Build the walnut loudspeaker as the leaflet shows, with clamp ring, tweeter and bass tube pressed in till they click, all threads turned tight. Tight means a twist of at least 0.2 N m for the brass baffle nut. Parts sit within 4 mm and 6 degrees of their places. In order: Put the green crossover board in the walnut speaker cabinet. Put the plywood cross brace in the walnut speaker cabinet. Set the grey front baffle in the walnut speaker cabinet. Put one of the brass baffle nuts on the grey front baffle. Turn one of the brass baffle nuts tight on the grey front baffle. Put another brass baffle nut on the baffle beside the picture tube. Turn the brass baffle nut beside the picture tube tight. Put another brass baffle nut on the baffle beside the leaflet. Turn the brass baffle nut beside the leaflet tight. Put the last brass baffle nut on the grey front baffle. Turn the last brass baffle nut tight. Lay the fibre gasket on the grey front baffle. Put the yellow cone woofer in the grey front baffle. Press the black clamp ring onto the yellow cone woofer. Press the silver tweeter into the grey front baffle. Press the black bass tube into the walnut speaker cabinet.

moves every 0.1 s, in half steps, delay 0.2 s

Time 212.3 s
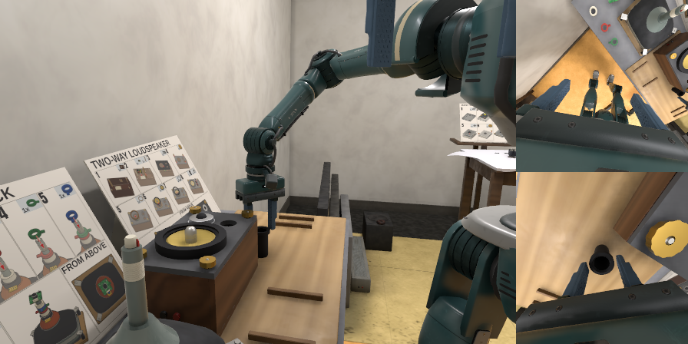C513 R499586460500600500413500451043e545489502 L529496320500600500463500593110e579459266

R500500500500500500490
R500500500500500500490
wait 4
R500484500
R500464500
R499438498500498500500
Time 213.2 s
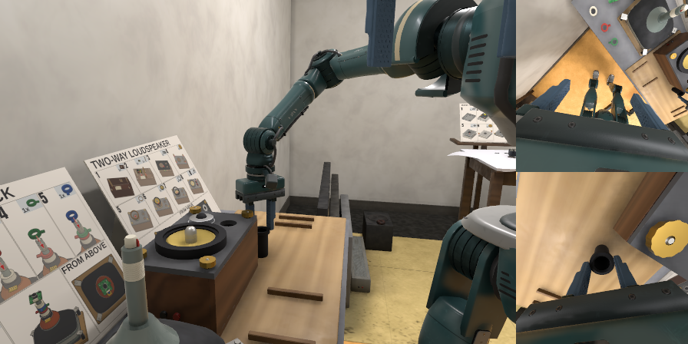C513 R499585460500600500413500451042e546488502 L529496320500600500463500593110e579459266

R498420496502496499500
R495408494502492499500
R491406487500488500500
R485406478500480500500
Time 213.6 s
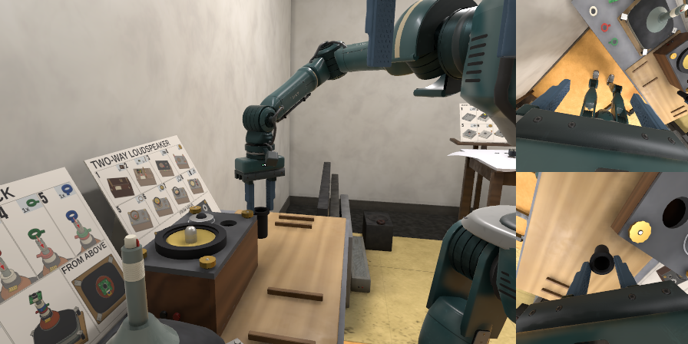C513 R498568459500600501414500448042e550482504 L529496320500600500463500593110e579459266

R481412469499472498500
R471424454499460498500
R460440442500448500500
R453470432501440502500e431550460
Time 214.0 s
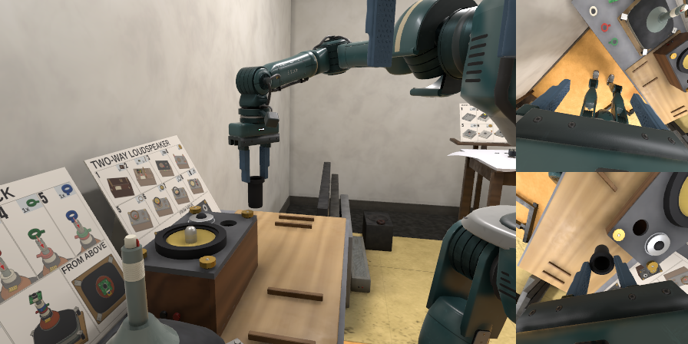C513 R494548452500600501427500431042e548483503 L530496320500600500463500593110e579459266

R451498428500438500500e426546449
R458520438500446500500
R471532454501460502500
R484532472501478502500
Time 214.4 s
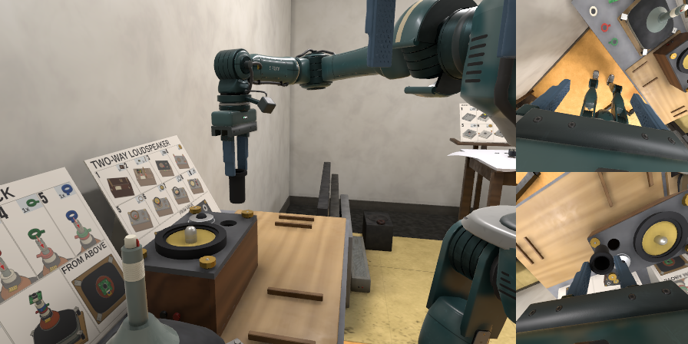C513 R484546438501600501464501407042e533493493 L529496320500600500463500593110e579459266

R492524488500490500500
R498514496
hold
hold
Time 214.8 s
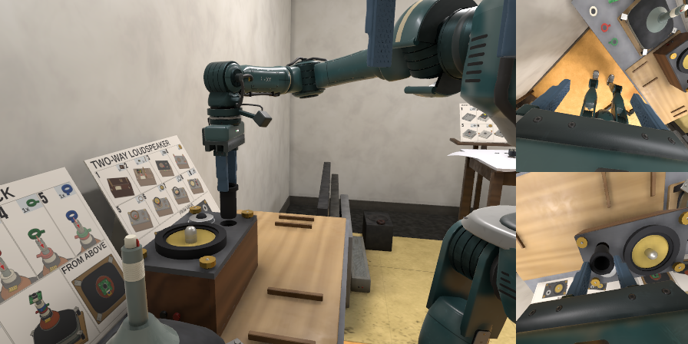C513 R481552434500600501475502403042e530496490 L529496320500600500463500593110e579459266

hold
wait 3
R498510501498500501500
R498520501
R498522501498500501500
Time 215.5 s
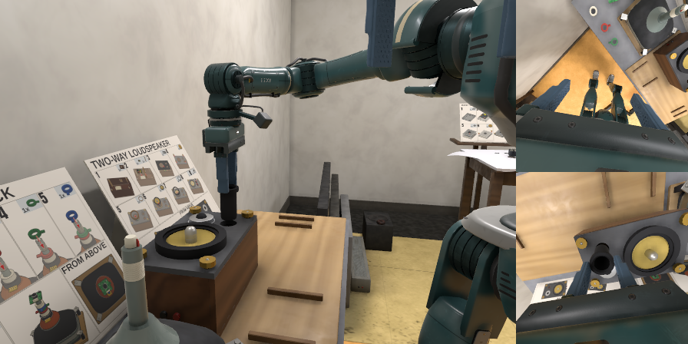C513 R481552434500600501474501403042e530496490 L529496320500600500463500593110e579459266

R497518499
R500516500
R500512500
R500506500
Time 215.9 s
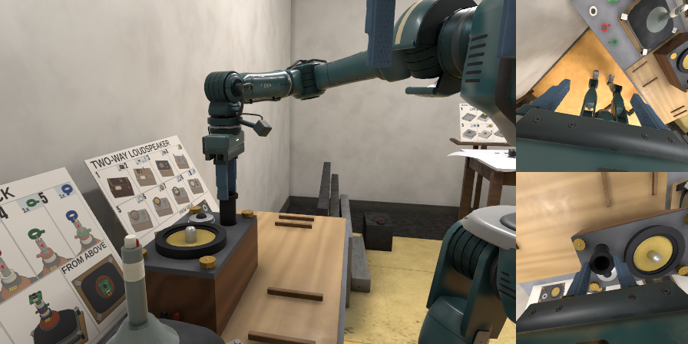C513 R481556434500600500475500403042e530497490 L529496320500600500463500593110e579459266

hold
R500500500
hold
R500502500
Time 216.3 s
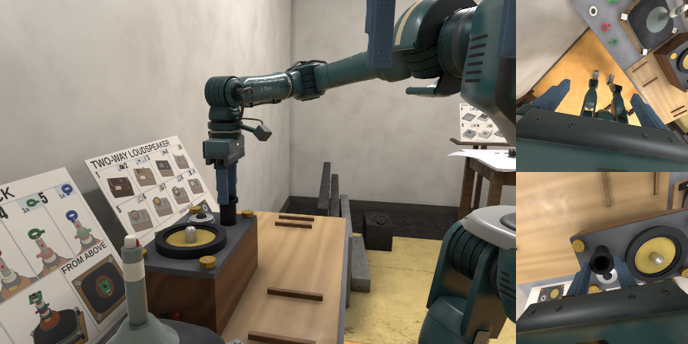C513 R481558434500600500475500403042e530498490 L529496320500600500463500593110e579459266

R500518500
R500536500
R498546501
R500546500
R500534500
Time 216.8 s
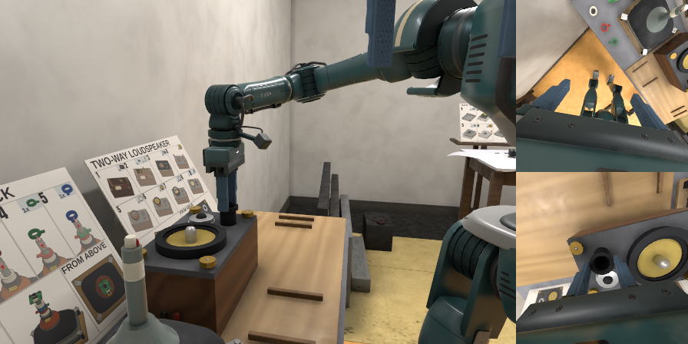C513 R481566434500600500475500403042e530500490 L529496320500600500463500593110e579459266

R500522500
R500510500
hold
hold
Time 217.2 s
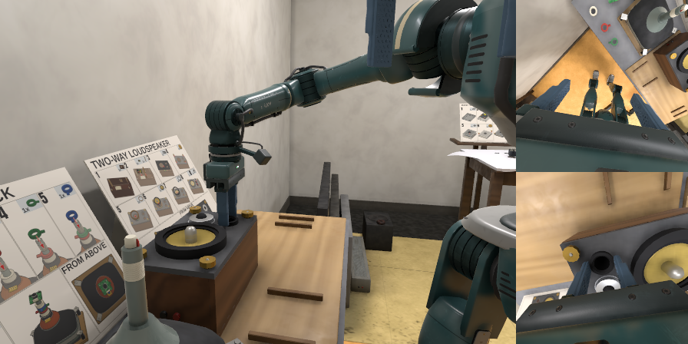C513 R481569434499600500475500403042e530501489 L530496320500600500463500593110e579459266

R500508500
R500512500
R500518500
R500522500499500498500
R500524500
R498524501
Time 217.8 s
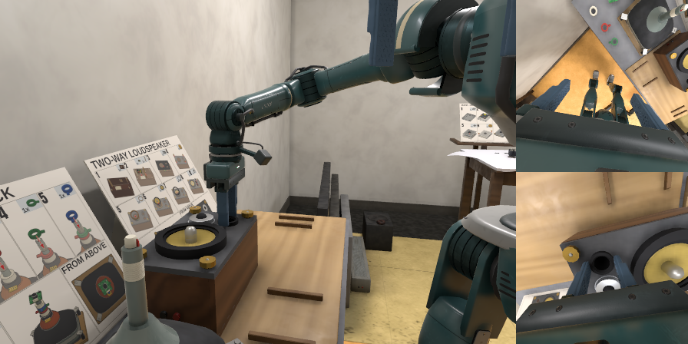C513 R481570434499600500474500403042e530501489 L530496320500600500463500593110e579459266

hold
hold
R498516501
R498510501
R500506500
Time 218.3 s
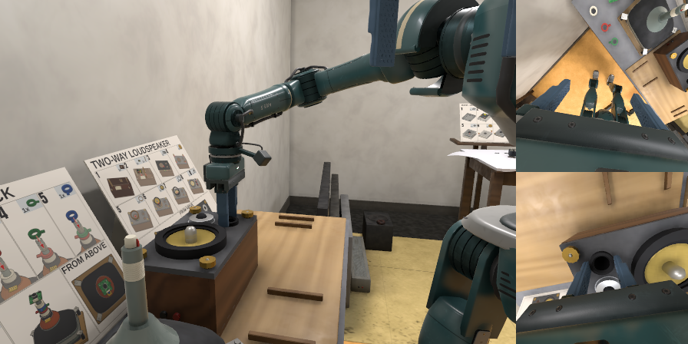C513 R481570434500600500474500403042e530502489 L530496320500600500463500593110e579459266

R500502500
hold
hold
R498500501
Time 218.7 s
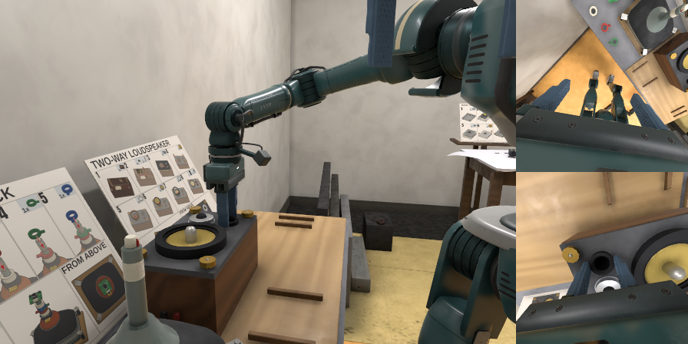C513 R481570434500600500474500403042e530501489 L530496320500600500463500593110e579459266

R498498501
R498496501
hold
R500494500
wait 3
R498494501500500500510
hold
R500496500
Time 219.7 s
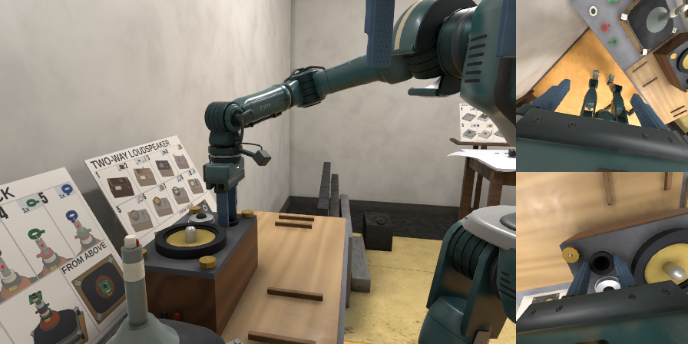C513 R481570434500600500474500403042e530501489 L529496320500600500463500593110e579459266

hold
hold
hold
hold
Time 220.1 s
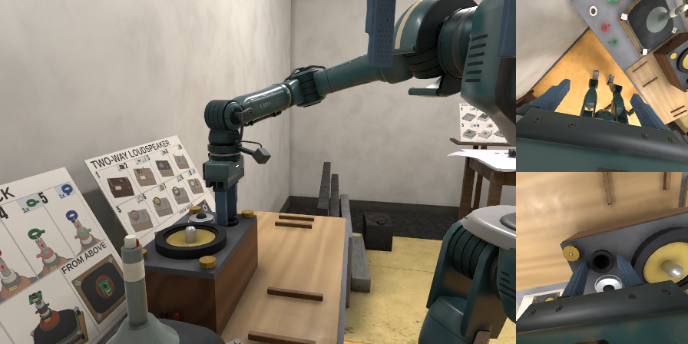C513 R481569434500600500474500403052e530501489 L529496320500600500463500593110e579459266

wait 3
R502502499
hold
R500500500
hold
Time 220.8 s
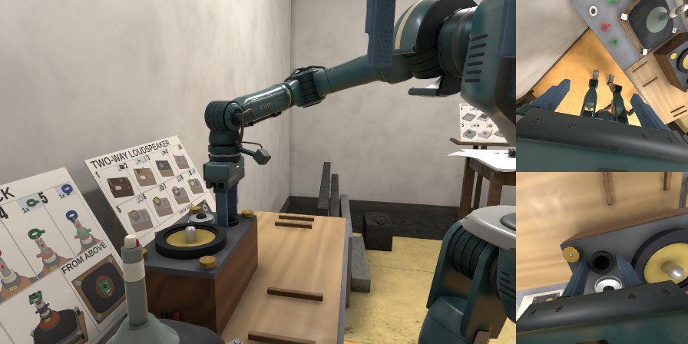C513 R481570434500600500475500403052e530501489 L529496320500600500463500593110e579459266

R501496502
R506482508
R512466519
R527462540
R543466564500500500528
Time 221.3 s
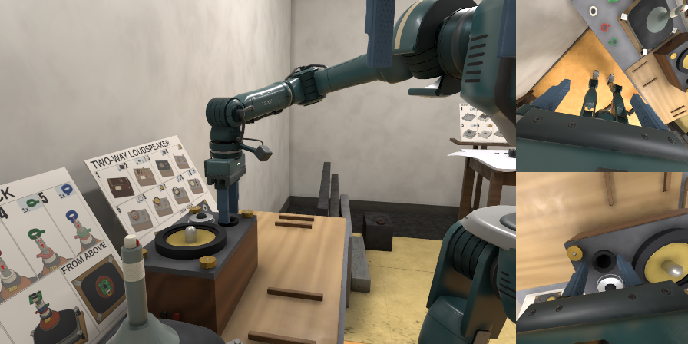C513 R483564437500600500474500403052e532499491 L529496320500600500463500593110e579459266

R550470575
R552476579
R554480578
R554480578
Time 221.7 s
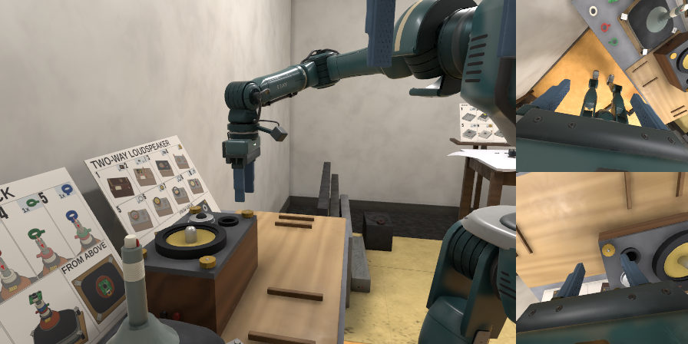C513 R493559451500600500474500403074e545486502 L529496321500600500463500593110e579459266

R552482579e579432524
R552484579
R551484577
R550486575
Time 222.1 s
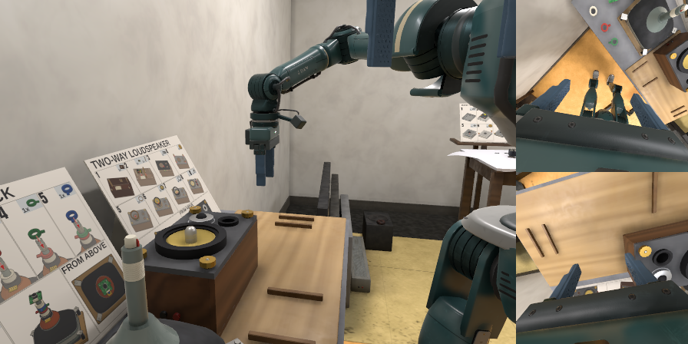C513 R506554471500600500475500403080e563470507 L529496320500600500463500593110e579459266

R543488566
R535492554500502500500
R523494538
R513496522500500500500
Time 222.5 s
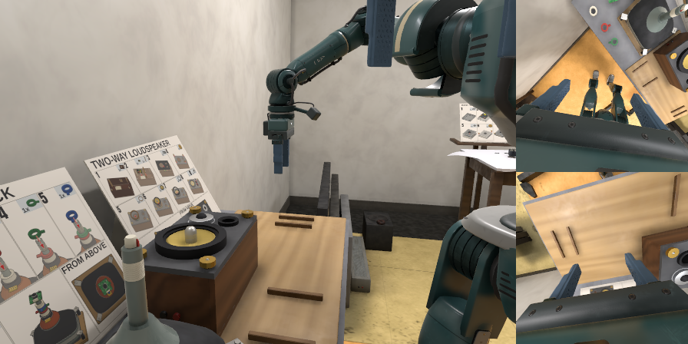C513 R515552484500600500474500403080e576460507 L530496320500600500463500593110e579459266

R508498512
R502500504
hold
hold
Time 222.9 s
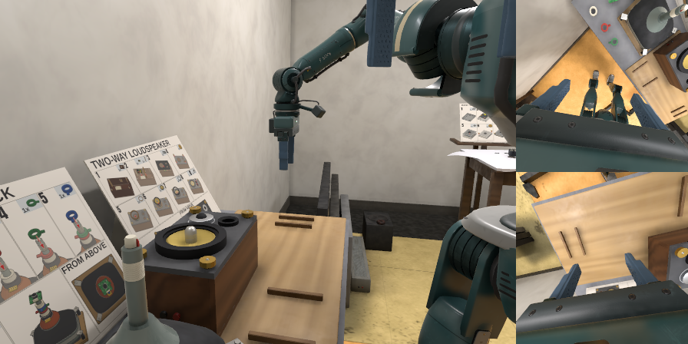C513 R517551487500600500475500403080e579458506 L529496320500600500463500593110e579459266

hold
hold
hold
hold
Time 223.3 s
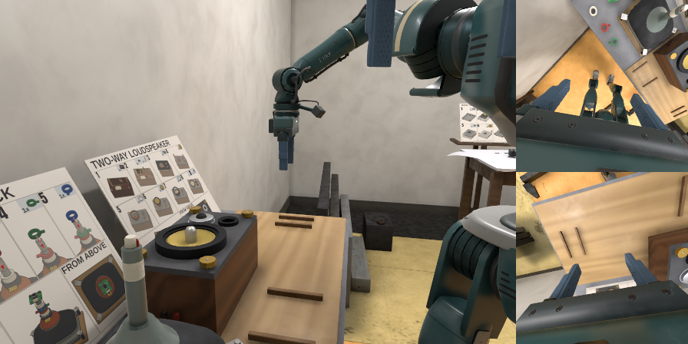C513 R517551487500600500475500403080e579458506 L529496320500600500463500593110e579459266

hold
hold
hold
hold
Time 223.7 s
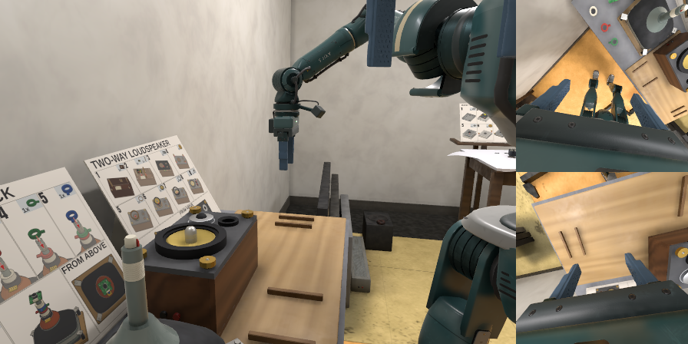C513 R517551487500600500475500403080e579458506 L529496320500600500463500593110e579459266

done
